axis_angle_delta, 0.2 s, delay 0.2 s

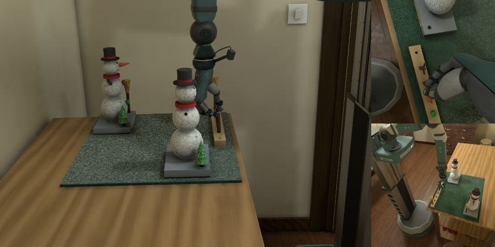R 400 51 83, -50 -33 -80, 67 44 -60, 3, tips 16 37 124, 22 55 125, 4 53 126. Base. Camera 467 1360 517, 2 -94 -34, -100 -1 -3

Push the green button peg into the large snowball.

position: 0.0 0.0 0.0; rotation: -0.02 0.39 -0.92 0.2; gripper: 1.0; thumb: 0.0 -0.5 0.0; index: 0.0 0.4 0.0; middle: 0.0 0.5 0.0
